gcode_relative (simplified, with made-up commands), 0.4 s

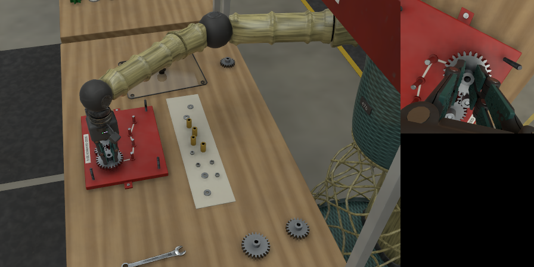R 965 -99 62, -1 1 -100, 99 15 -1, 18. Base. Camera 903 879 1090, -16 -69 -71, -98 22 0

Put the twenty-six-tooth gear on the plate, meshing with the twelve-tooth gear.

G91 G1 X-0.1 Y-0.1 Z-8.8 A0.0 B0.0 C0.0 S12.6
